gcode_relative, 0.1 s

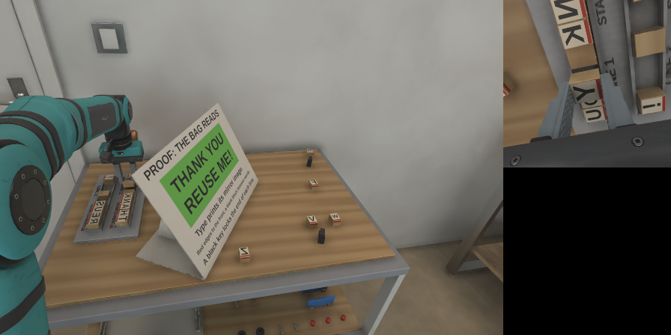R 815 57 72, 0 0 -100, -10 100 0, 29. Camera 47 -225 631, 82 -11 -56, -9 -99 5

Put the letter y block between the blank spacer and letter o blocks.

G91 G1 X-0.2 Y0.1 Z-5.5 A0.0 B0.0 C0.0 S19.9
